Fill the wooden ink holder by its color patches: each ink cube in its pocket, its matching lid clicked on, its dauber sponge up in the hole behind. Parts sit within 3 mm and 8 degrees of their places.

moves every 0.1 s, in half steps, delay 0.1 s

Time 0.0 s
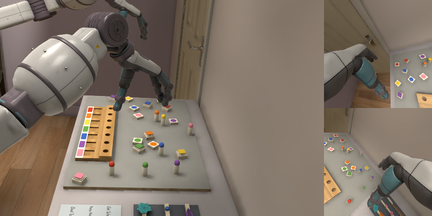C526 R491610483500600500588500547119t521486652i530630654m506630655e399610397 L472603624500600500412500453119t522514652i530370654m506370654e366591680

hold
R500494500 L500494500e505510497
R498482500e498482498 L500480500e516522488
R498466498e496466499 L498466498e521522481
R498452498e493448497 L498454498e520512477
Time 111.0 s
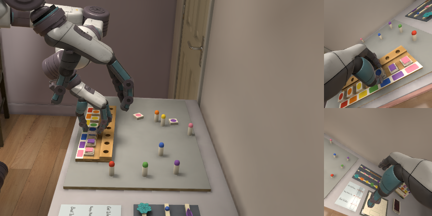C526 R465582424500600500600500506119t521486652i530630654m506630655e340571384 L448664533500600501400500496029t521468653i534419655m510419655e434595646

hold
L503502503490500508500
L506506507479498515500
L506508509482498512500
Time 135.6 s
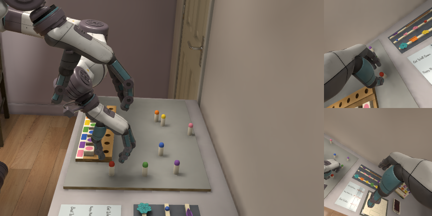C526 R465582424500600500600500506119t521486652i530630654m506630655e340571384 L471658482499600501400499495041t521473653i534412654m509412655e439598596

hold
L500516500t500499500i500501500m500502500
L500530500t500495500i500505500m500506500
L500538502
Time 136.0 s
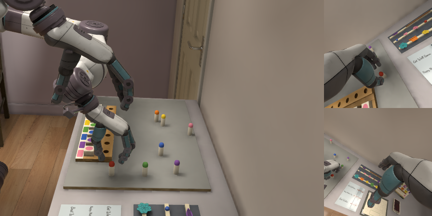C526 R465582424501600500600499506119t521486652i530630654m506630655e340571384 L470660482499600500400500494039t522472653i534413654m509413655e439599597

L500536500t500496500i500505500m500506500e494534501
L500530500t500496500i500504500e493544504
L500520500t499500500i500499500m500501500e494536501
Lt500492498i499504499m500504498e496520501
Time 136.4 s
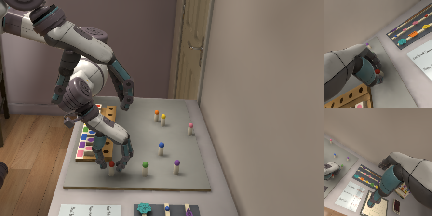C526 R465582424500600500600500506119t521486652i530630654m506630655e340572384 L471667482499600500400499494027t522466653i534419655m509420655e438606597

Lt500499500i500501500m500500499
L498500500t500499500m500501500
Lt501492498i500504499m500504499
Lt502482495i499508498m499508497
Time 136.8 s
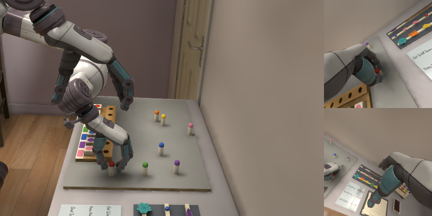C526 R465582424501600500600499506119t521486652i530630654m506630655e340572384 L470667483500600500400500494023t521464653i534420654m509421654e437609597

Lt500502500i500499500m500499500
Lt499509503m500496502
Lt499506502i500498501m500498502
Lt500497500i500502500m500502500
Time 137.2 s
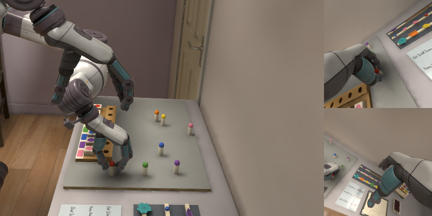C526 R465582424500600500600500506119t521486652i530630654m506630655e340572384 L470667483500600500400500494021t522462653i534421654m509422654e437609597

Lt500499500i500500501m500501500
Lt500497500i500502500m500503500
Lt500498501i500504500m500504501
Li500505500
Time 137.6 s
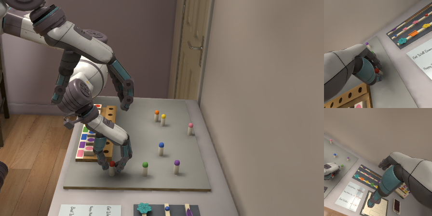C526 R465582424500600500600500506119t521486652i530630654m506630655e340572384 L470667483500600500400500494016t522459653i533422655m509425654e437609597

Lt500497500i500505500m500505500
Lt500495500i500505500m500506500
Lt499500500i500505500m500501499
Lt500498500i500501500m500502499
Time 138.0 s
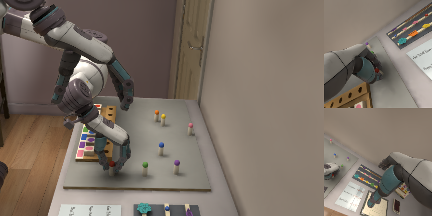C526 R465582424501600500600499506119t521486652i530630654m506630655e340572384 L471667483500600500400500494009t522458654i534428655m509429656e437609597

Lt500494498i500501499m500503498
Lt501491497m500505498
Li499502499
L500494502t500493498i499504499
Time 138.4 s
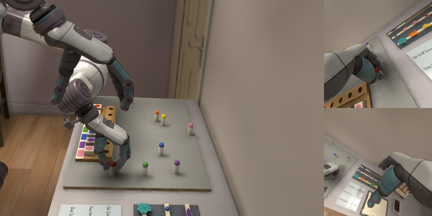C526 R465582424500600500600500506119t521486652i530630654m506630655e340572384 L470667483500600500400500494008t522457653i534428655m509429655e437609597

L499482506
L498468527
L494458559e509478560
L490458586e508476584
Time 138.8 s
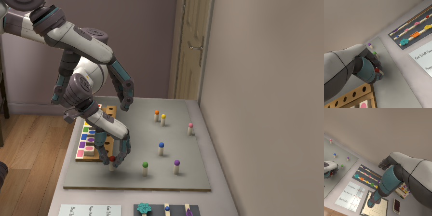C526 R465582424501600500600499506119t521486652i530630654m506630655e340572384 L470663486500600500400500494008t522457653i534429655m509429655e438607599

L487468601e502480598
L486482607500500500500t500491498m499506498e495490603
L486494609i499504499e488498609
L486500609t500490497e484498606
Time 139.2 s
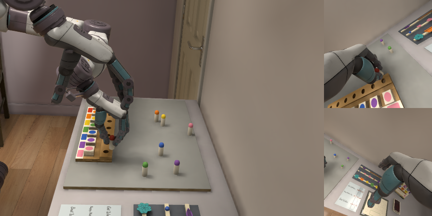C526 R465582424501600500600499506119t521486652i530630654m506630655e340572384 L467657508501600500400501494008t522457653i534429655m509429655e438603619

L486502609i499505498e478498607
L486502609e474498606
L486500609e468496607
L486500609e462494602
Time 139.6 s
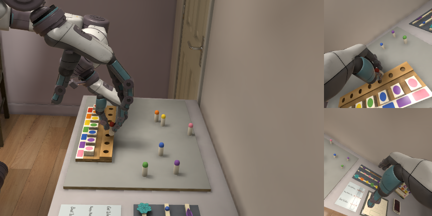C526 R465582424501600500600499506119t521486652i530630654m506630655e340572384 L465657530501600499400501494007t522456653i534429654m509430655e434603643

L486500609e457492603
L486502607e450492603
L488500607t500492498i499504499m500505498e444492602
L488500609t500491498e438490601
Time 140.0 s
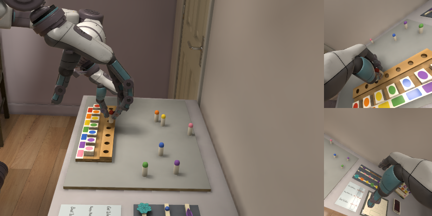C526 R465582424501600500600499506119t521486652i530630654m506630655e340572384 L462657553501600500400501494007t522456653i534429654m509430655e425602665

L486504609t500490497e433490596
L486506605t500492498e428490593
L487512601t500491497i499505498e424494586
L490516586e431494572
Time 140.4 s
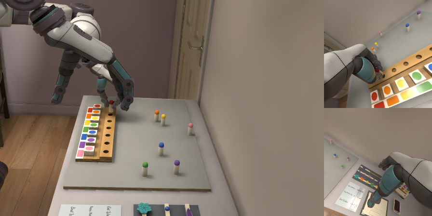C526 R465582424501600500600499506119t521486652i530630654m506630655e340572384 L459658576500600500400500495007t522456653i534429655m509430655e410600686

L493514561t500492498i499504499
L495510534500498502500t500491498
Lt500493498m500504498
hold
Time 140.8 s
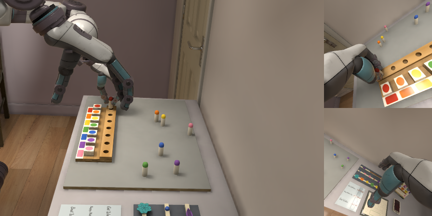C526 R465582424501600500600499506119t521486652i530630654m506630655e340572384 L457661588500600499400500494007t522457653i534429655m509430655e399600698

hold
hold
L507502503498500511500
L513504503496500521500
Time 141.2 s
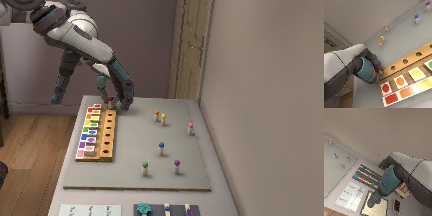C526 R465582424501600500600499506119t521486652i530630654m506630655e340572384 L457661587499600500400499494008t522457653i534429655m509430655e399600698

L511506502497500517500
L504506499
L500504498499500496500
L500502500500500492500
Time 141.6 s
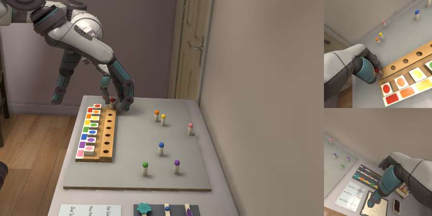C526 R465582424500600500600500506119t521486652i530630654m506630655e340572384 L459662588490599498401490494008t522457653i534429655m509430655e400599697

L494506501501500484500
L490508500502500479500
L491514498501500484500
L496518499
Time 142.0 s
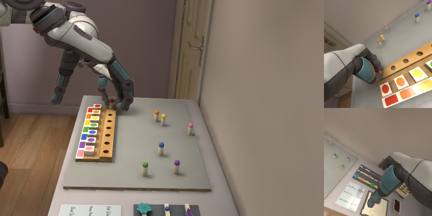C526 R465582424501600500600499506119t521486652i530630654m506630655e340572384 L458663588501600499400501494008t522457653i534429655m509430655e398601698

L500514500
hold
hold
hold
L500502500t500496499i500502499m500502499
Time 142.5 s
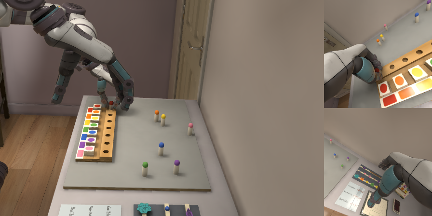C526 R465582424500600500600500506119t521486652i530630654m506630655e340572384 L458665587503600499400503494008t522457653i534429655m509430655e398603698

L500504500t500499500i500501500m500501500e502494500
Lt500501500i500499500m500499500
hold
Lt500501500i500499500m500499500
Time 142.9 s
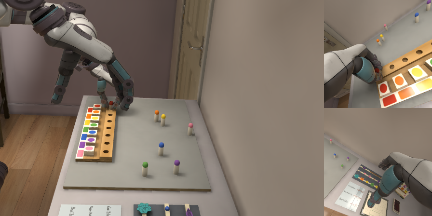C526 R465582424501600500600499506119t521486652i530630654m506630655e340571384 L458666587503600499400503494010t522459654i534428655m509429655e398603698

L500498502t500501500i500498500m500498500
L500486502t500505500i499494500m500494500
L500470500t500507499i499491499m500489499
L503454497t500505500i500494500m500493500
L513444495500498500500t500502500m500497500
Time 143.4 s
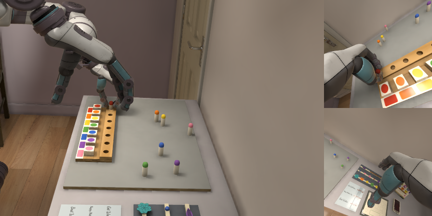C526 R465582424500600500600500506119t521486652i530630654m506630655e340572384 L458663588503600499400503494021t522463653i533422655m509422655e398601698

L543448491500494500500e528470480
L574458484500488500500t500499500i500501500e545476462
L597478477500486502500e555486449
L607498475500484500500e557498441
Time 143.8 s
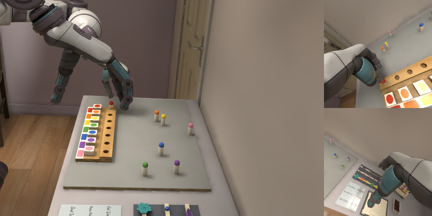C526 R465582424501600500600499506119t521486652i530630654m506630655e340571384 L466652586503600499401503489026t522465653i534419655m509419655e403596695

L609514475500484500500e556510435
L609520475500482498500e553514433
L606524477502484498500e549510434
L598524479502484498500e544514436
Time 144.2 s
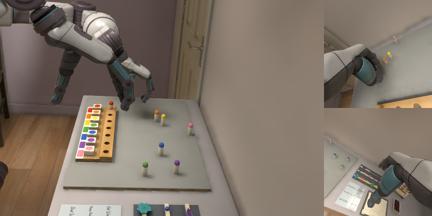C526 R465582424500600500600500506119t521486652i530630654m506630655e340571384 L489654580502600499403501477025t522464653i533420655m509419655e415597681

L576518484500488500500e533512446
L549514490500492502500e523504462
L523508495500496502500
hold
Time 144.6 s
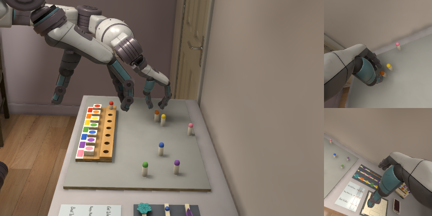C526 R465582424500600500600500506119t521486652i530630654m506630655e340571384 L506658577500600500405500469025t522464653i533420655m509419655e422599670

hold
hold
L498516502502502500500
L498530502
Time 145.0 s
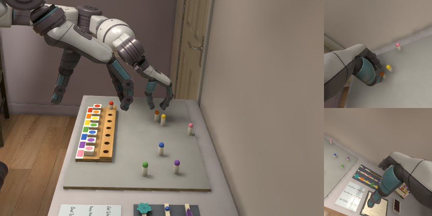C526 R465582424501600500600499506119t521486652i530630654m506630655e340571384 L506658576500600500405500468025t522464653i533420655m509419655e423599669

L498540500
L500538500
L500530500
L500518500
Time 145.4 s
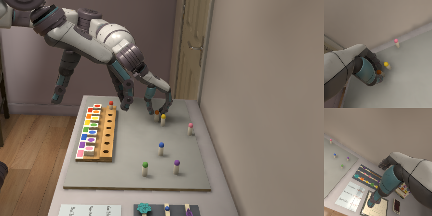C526 R465582424500600500600500506119t521486652i530630654m506630655e340572384 L506665577500600501405500469025t522464653i533420655m509419655e422603669

L500508500
hold
hold
hold
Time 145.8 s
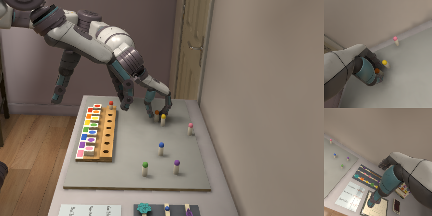C526 R465582424501600500600499506119t521486652i530630654m506630655e340572384 L506668577500600501405500469025t522464653i533420655m509419655e422604669

Lt500497500i500504500m500504500
Lt500495500i500506500m500505500
Lt500495500i500506500m500506500
Lt500495500i500506500m500506500
Lt500496500i500506500m500506500
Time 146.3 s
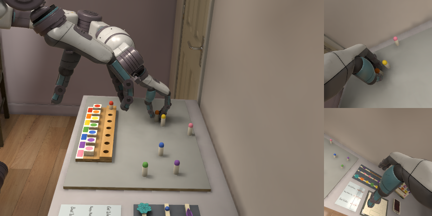C526 R465582424500600500600500506119t521486652i530630654m506630655e340572384 L506668577500600501405500469014t522459653i534426655m509425655e422604669

Lt499500500i500504500m500506500
Li500501499m500506499
Lt500497499i500503499m500501499
Lt501492498i499504499m500500499
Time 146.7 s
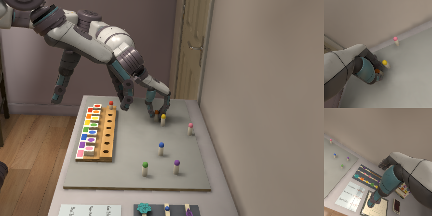C526 R465582424500600500600500506119t521486652i530630654m506630655e340572384 L506667577500600501405500469010t521460654i534429655m509431655e422604669

Lt501490498i499505499m500501499
L492498500m500503499
L475494499e496494509
L452488496e492490518
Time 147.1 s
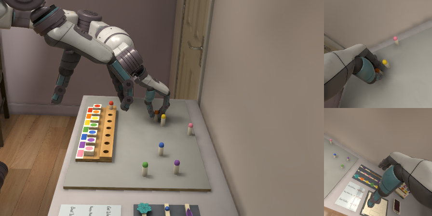C526 R465582424500600500600500506119t521486652i530630654m506630655e340572384 L505667577500600500405500469008t521458653i534429655m509430655e422604669

L425482495e487494523
L409480493e483496528
L405480494t501491497i499506498m499504498e483494526
L405480494t501490497e486494521
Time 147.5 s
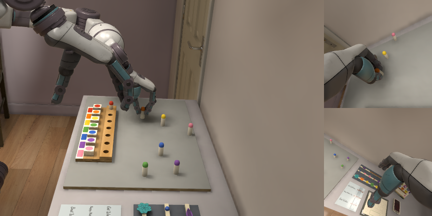C526 R465582424501600500600499506119t521486652i530630654m506630655e340572384 L489664576501600500405501469008t521458653i534429655m509430655e419603674

L402480492i499507498e488496519
L405484494500498502500t502491497e490500512
L409486493e492500510
L423496494e495502507
